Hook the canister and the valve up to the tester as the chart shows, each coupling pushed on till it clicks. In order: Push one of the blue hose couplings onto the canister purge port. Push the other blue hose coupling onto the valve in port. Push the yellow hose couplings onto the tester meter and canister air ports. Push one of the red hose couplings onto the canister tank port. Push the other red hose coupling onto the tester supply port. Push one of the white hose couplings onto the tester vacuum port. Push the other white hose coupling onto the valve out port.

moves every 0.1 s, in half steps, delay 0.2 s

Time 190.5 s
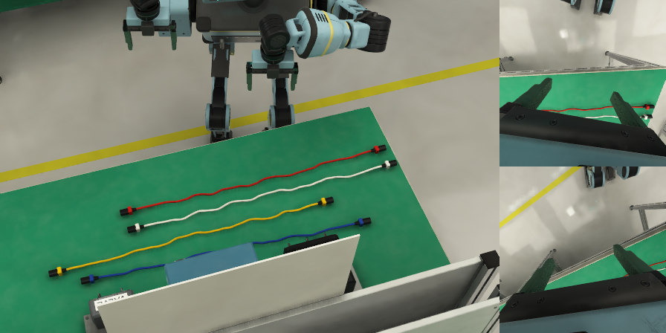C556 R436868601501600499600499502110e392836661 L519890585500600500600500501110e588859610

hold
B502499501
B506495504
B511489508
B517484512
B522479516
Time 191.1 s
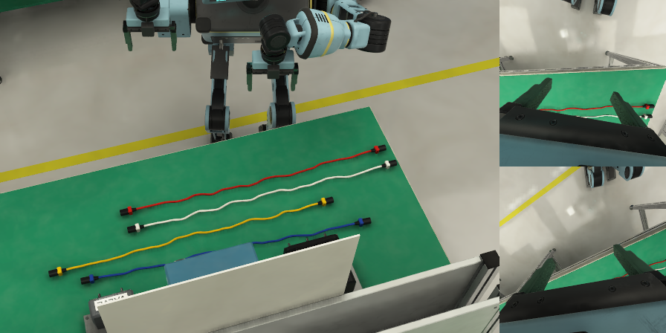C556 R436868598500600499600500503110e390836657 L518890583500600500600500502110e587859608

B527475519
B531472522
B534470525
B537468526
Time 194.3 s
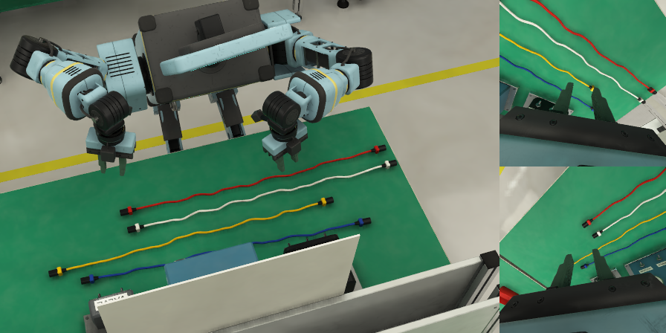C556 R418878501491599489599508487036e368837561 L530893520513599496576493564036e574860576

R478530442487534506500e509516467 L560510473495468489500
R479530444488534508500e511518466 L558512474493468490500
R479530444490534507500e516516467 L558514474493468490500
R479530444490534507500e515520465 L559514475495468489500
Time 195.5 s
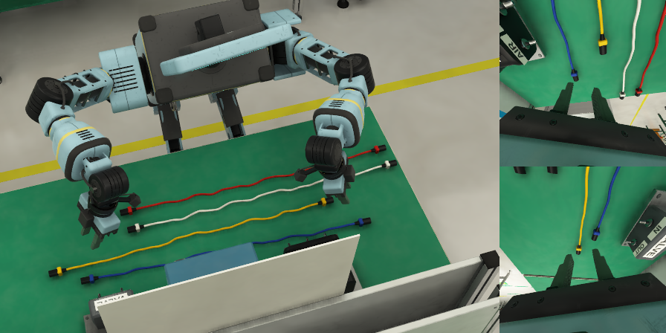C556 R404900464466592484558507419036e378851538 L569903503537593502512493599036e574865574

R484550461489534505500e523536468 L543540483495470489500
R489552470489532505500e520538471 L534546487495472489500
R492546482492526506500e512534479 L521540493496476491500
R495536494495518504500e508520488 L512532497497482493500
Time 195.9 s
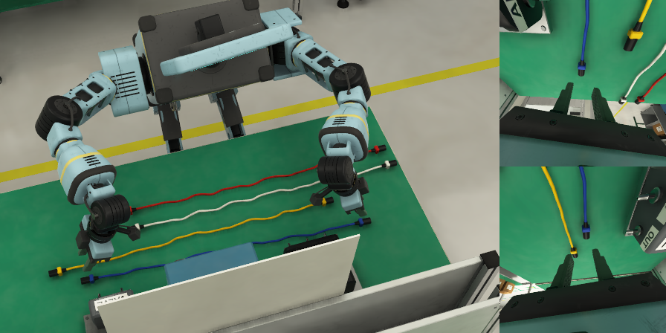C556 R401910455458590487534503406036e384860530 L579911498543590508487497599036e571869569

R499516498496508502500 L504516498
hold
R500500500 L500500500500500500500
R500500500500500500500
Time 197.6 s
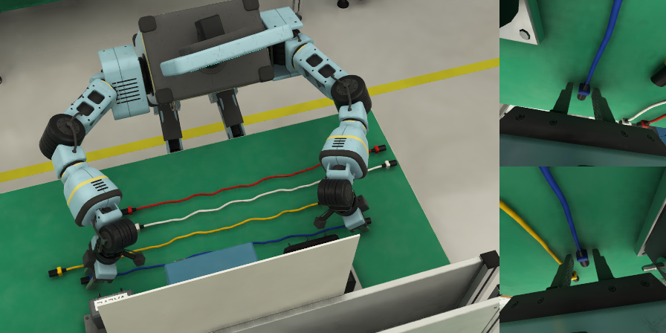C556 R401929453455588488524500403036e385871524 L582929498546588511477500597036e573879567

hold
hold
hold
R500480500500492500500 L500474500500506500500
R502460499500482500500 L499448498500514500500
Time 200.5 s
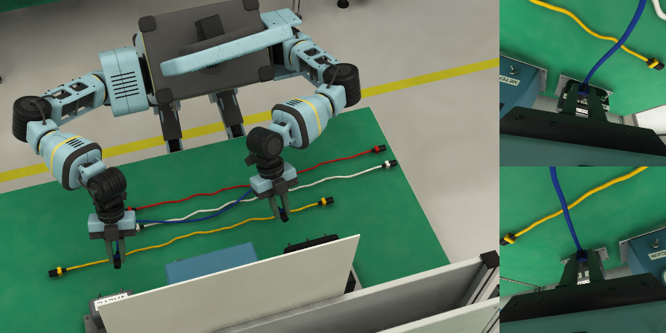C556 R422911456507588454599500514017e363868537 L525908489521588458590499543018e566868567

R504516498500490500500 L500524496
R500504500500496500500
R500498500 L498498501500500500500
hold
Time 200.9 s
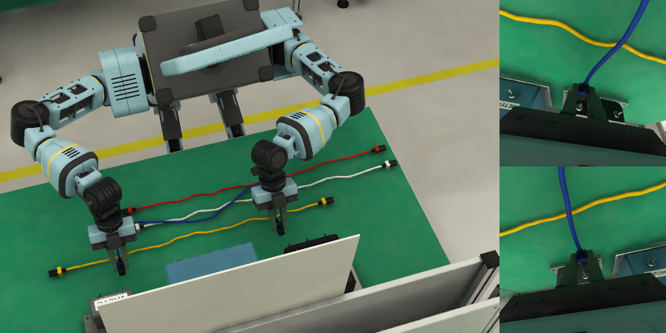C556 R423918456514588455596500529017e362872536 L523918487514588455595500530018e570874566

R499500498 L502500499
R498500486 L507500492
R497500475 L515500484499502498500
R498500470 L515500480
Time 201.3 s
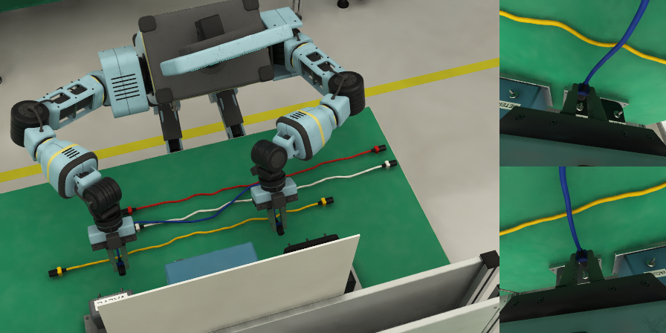C556 R423918456514588455596500529017e362872536 L523918487514588455595500530018e570874566

R497498469 L515498480
R501498473 L510498482
R506500480 L506500484
R504500485 L504500485
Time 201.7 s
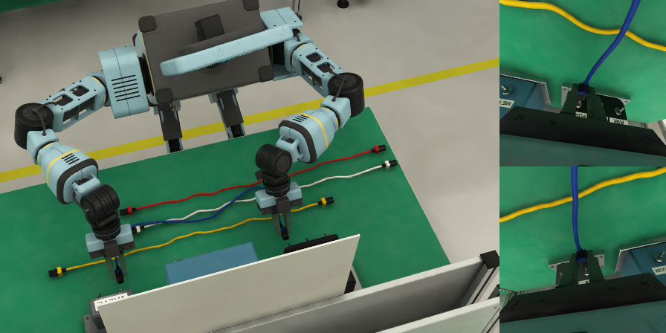C556 R422918449514588455596500529017e365872534 L527918483514588455596500529018e569875566

R503500488 L504500485
R502500490 L506500484
R503500492 L507500481
L510500478
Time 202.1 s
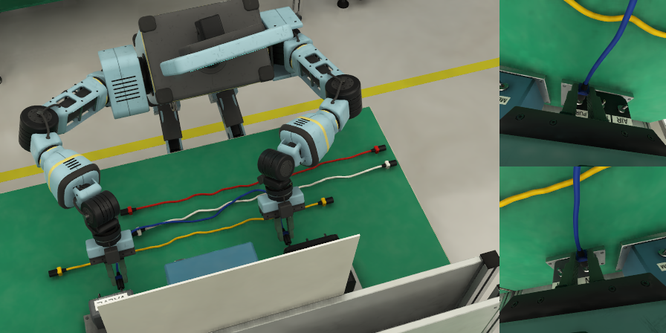C556 R423918446514588455596500529017e368872532 L528918479514588455596500529018e567876565

L512500473
R501502497 L514500472497500497500
L515500471
L515500476493498499500
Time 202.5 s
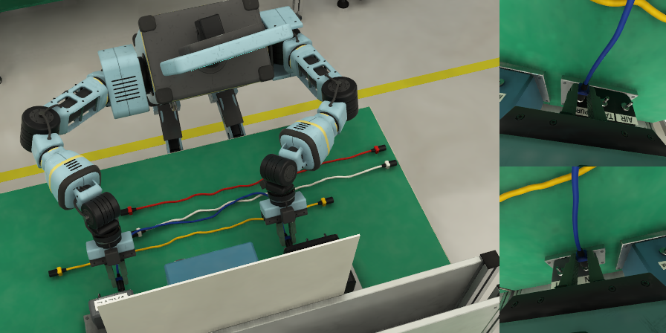C556 R424917445514588455596500529017e369872531 L529918476513589456596500529018e565877563

hold
L514500478
hold
hold
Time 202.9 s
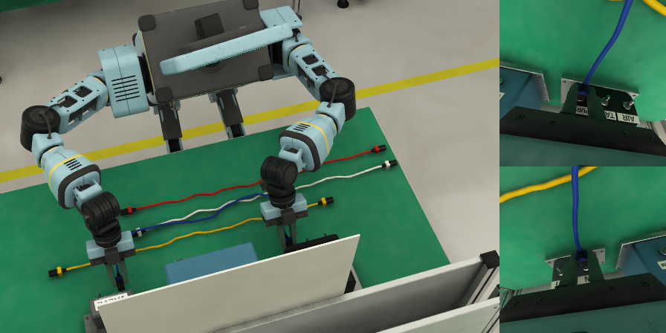C556 R424917445514588455596500529017e369872531 L529918475514589456596499528018e564877563

hold
R502504495
R501506493
hold
R502506495
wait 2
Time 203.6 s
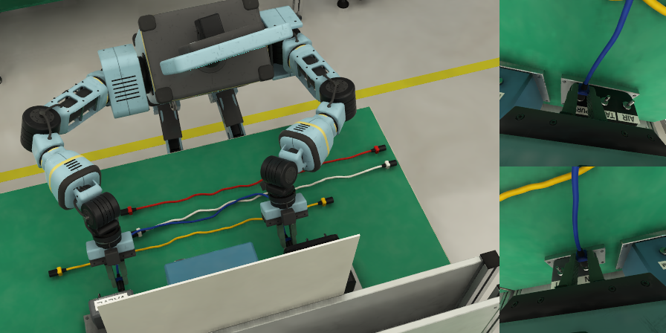C556 R424918445514588455596500529017e370872531 L529918475514589456596499528018e564877563

hold
R503504488 L512500479
R506504480 L510500482
R507504473 L509500487496498500500
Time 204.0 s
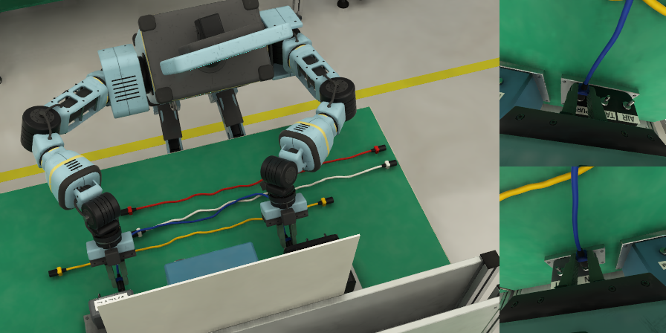C556 R424918445514588455596500529017e370872531 L529918475514589456596499528018e564877563

R510506469498500501500 L507500490
R509506467496500500500
R509506467
R508506465
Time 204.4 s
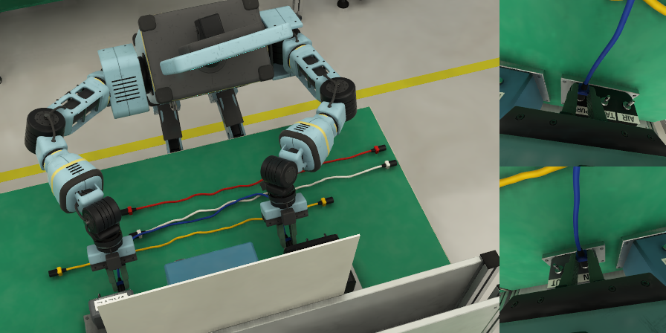C556 R425917441513589456596500529017e373872529 L529918475514588455596500528018e564877563

hold
hold
R503504483 L501500497
R500504496495502498500 L499500503500500500500
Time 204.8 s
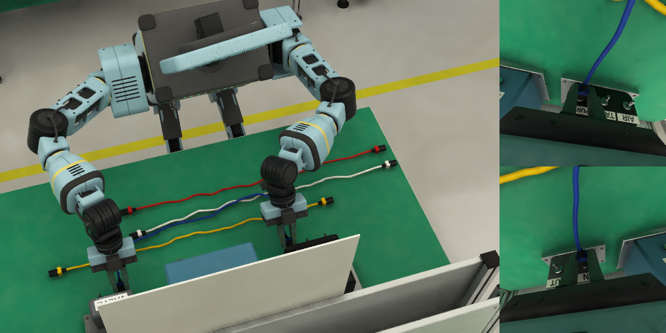C556 R425917441513589457596500530017e375872528 L529918475514588455596500529018e564877563

R499502498 L500498504
R501502497497500499500
hold
hold
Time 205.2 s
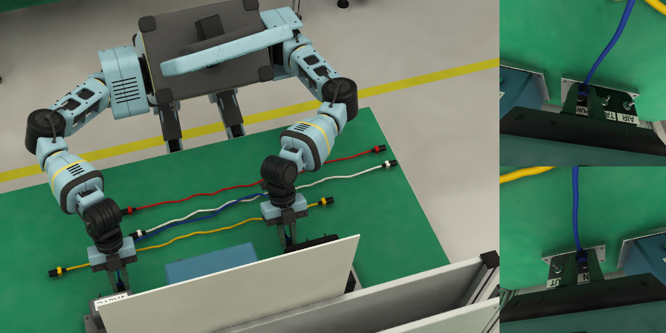C556 R425918441513589456596500529017e373872529 L529918475513588454596500529018e565877563

R500500500500500500500 L500500500500500500500 B500500500
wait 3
R500500500500500500518 L500500500500500500518
hold
hold
R500500500
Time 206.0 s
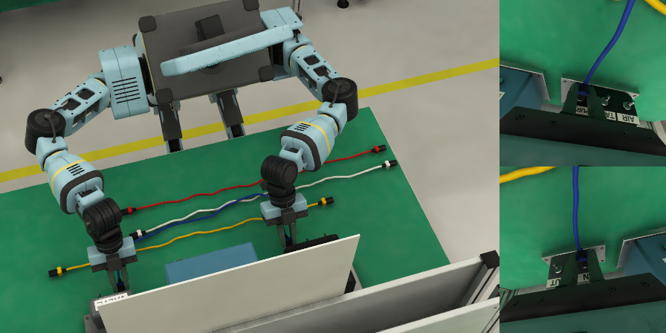C556 R425918441513589456596500529018e373872529 L529918475513588454596500528018e565877563

R497492503 L498490505
R490470516497502499500 L497466517502498499500
R473452532497508499500 L494448527502492499500
R452446550500522500500 L492448530500478500500
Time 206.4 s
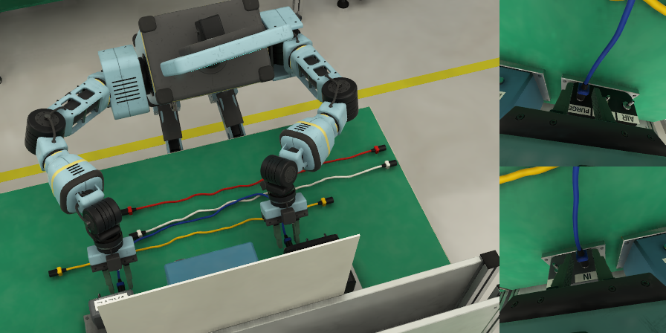C556 R425917441513589456596500529035e373871529 L529917475513588454596500528036e565876563

R435454560500532500500 L493460532500468500500
R427464566500536500500 L493468534500464500500
R421474569502536499500 L492472536500462500500
R422480570502536499500 L490476542500462500500
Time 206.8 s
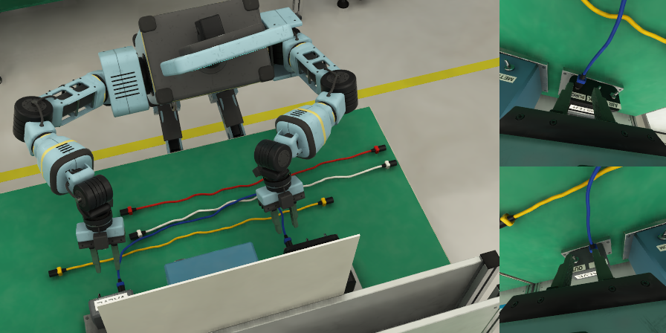C556 R415906452507588453599500515035e363867537 L528907481520588458591500542036e564870565

R426486564501534502500 L490478540500466500500
R442488551501528502500 L493486532500474500500
R460494533501520502500e476518520 L496492521500484500500
R481498515 L500498509
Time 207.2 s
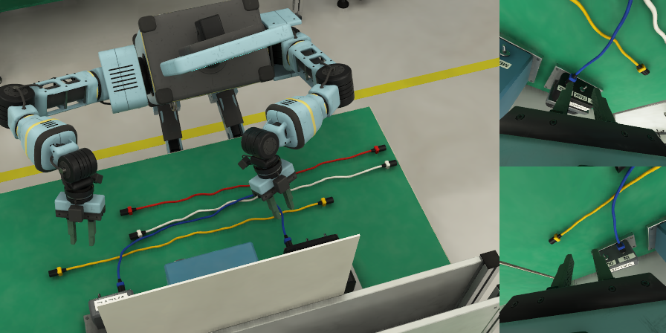C556 R398901466495588453599500488035e350869549 L526901490531588465575500566036e560865566

R495502504502502499500 L501500502500498500500
R500500500 L500500500
hold
hold
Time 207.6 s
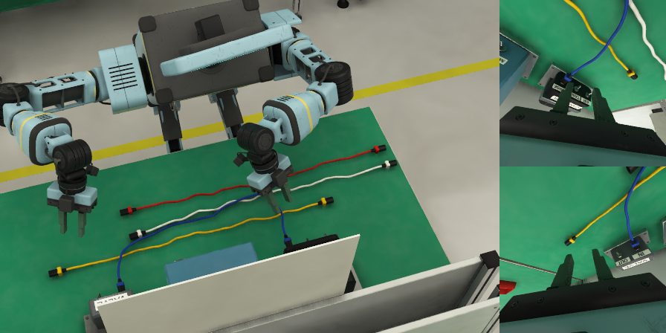C556 R393900471491588454598500480035e347871552 L525900493534588467570500571036e560864566

hold
R501498502
R499496503
hold
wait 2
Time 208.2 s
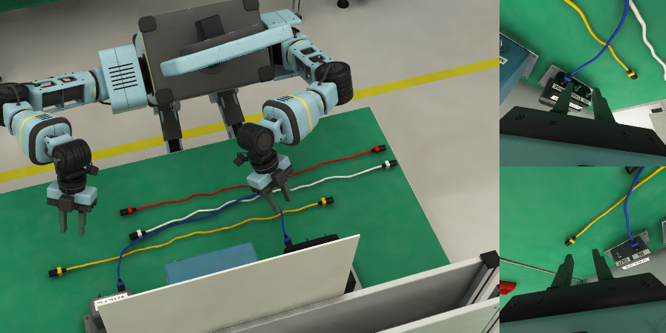C556 R393900471491588454598500480035e347871552 L525900493534588467570500571036e560863566

B501500505
B502498519
B503496537
B504495551
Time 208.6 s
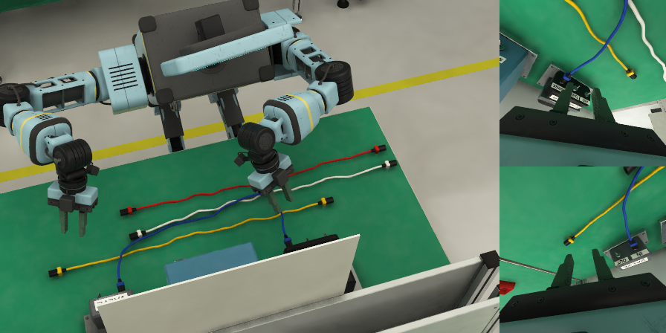C556 R397900469492588454598500482035e349871549 L529900494535588468568500573036e561863568

B505495556
B505495554
B504496543
B502498527
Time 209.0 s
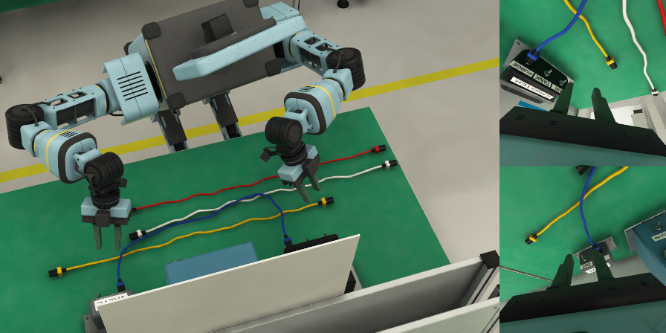C556 R421900459498588453600500496035e360871533 L548900503539588473557500582036e568864579

hold
hold
hold
hold
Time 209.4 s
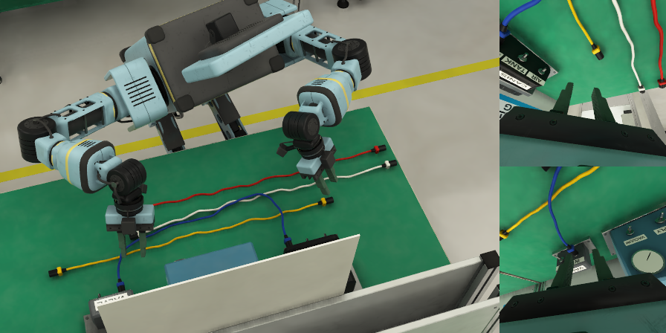C556 R432900456501588453600500503035e369871523 L556900508540588475552500586036e573864587

hold
hold
hold
R482500499500510500500 L501504502500494500500
R465500500500522500500 L502510504500486500500
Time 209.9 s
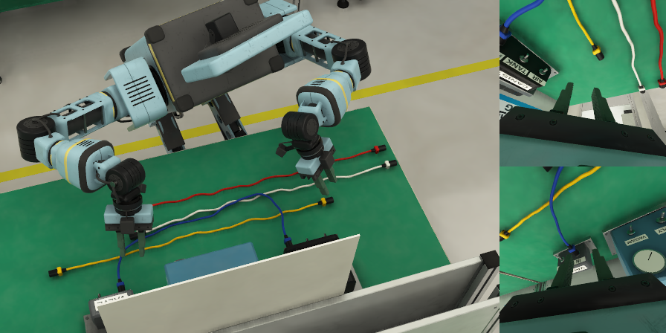C556 R432900456501588453600500503035e369871524 L556900508540588476552500586036e573864587

R452500500500530500500 L500514504500480500500
R443500500500534500500 L501516506500478500500
R438502499500536500500 L502516505500476500500
R436502500500538500500 L502516505500476500500
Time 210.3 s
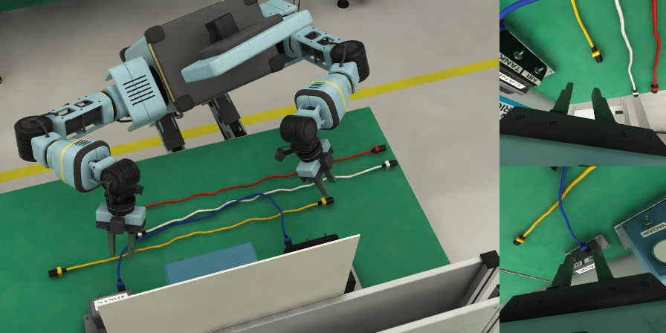C556 R424900456493588454599500485035e367872525 L557902508543588480542500591036e572864586

R437502502500538500500 L501516506500476500500
R440502503501538502500 L501516506500476500500
R442504502501538502500 L501516506500478500500
R441508500500536500500 L502518505500476500500
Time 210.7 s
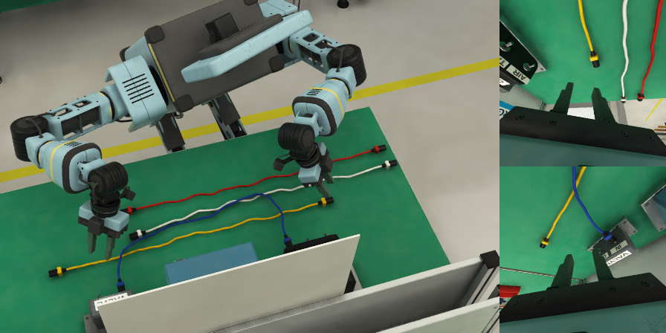C556 R410900456481589458591499458035e364875527 L557906510546588488524500597036e570866583

R439510501498536501500 L502518505500476500500
R440512503498536501500 L501516506500476500500
R443514504500538500500 L501516506500476500500
R444518503501538502500 L501516506500478500500
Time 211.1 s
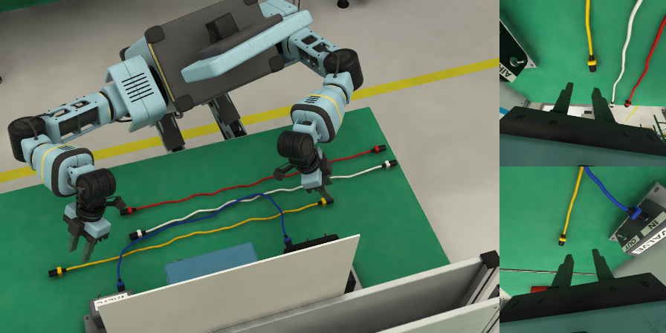C556 R397902457469588465575500434035e362877528 L558910511547588497506500600036e568868581

R448524502501536502500 L501516506500478500500
R452530502500536500500 L501516506502476499500
R460540505500536500500 L501516506502476499500
R469546505500536500500 L500516504500478500500e488502492
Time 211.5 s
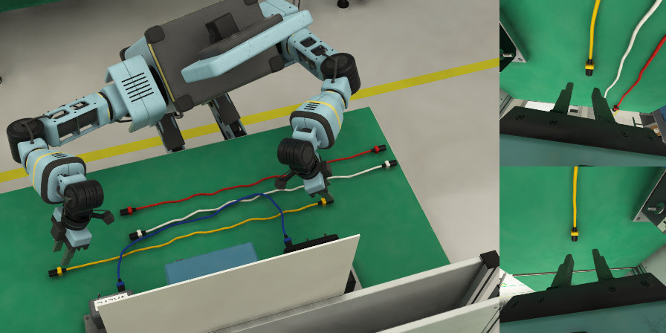C556 R385907458460588475554500416035e360881529 L558913512547588505488500599036e566870579

R482540504500530500500 L500514504500482500500e488492499
R492530501500520500500 L499508503500486500500e488492499
R498514501500510500500
hold
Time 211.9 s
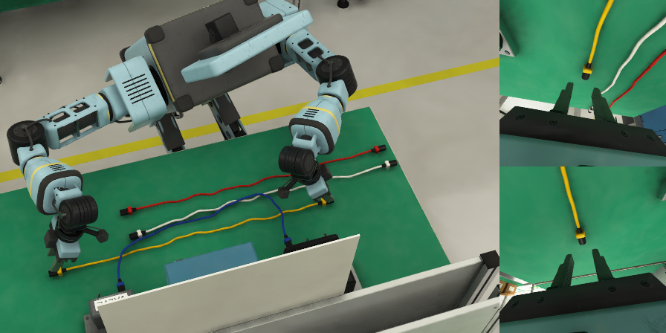C556 R379916459455588486530500405035e359883528 L558917514545588514471500596036e562870577

hold
hold
hold
R502520499500498500500 L501520502
R504538498 L502540504498500501500
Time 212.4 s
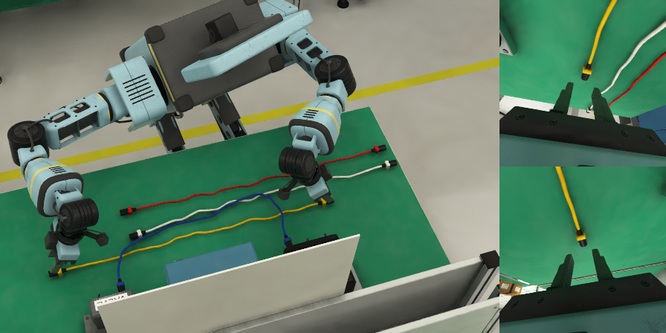C556 R379917459455588487528500404035e360883528 L558917514545588514471500596036e562870577

R502546499500498500500 L501548502
R502542499 L501544502
R500534500 L499536503
R500522500 L500524500
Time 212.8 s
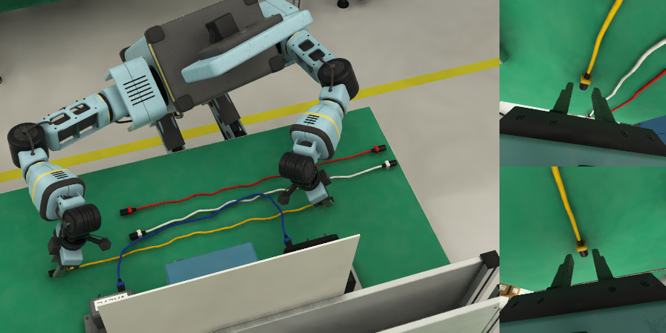C556 R379925458455588486530500405035e359885528 L558925514545588513471500596036e564873577

R500510500 L500512500
R500504500
L500500500
R500500500500500500464 L500500500500500500464
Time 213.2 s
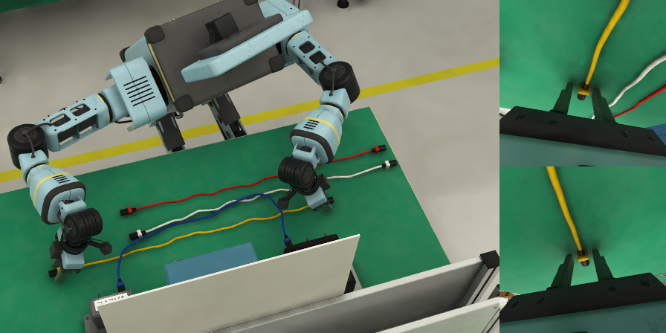C556 R379929458455588486530500405035e358887529 L558929514545588513471500596036e565876577

hold
hold
hold
hold
hold
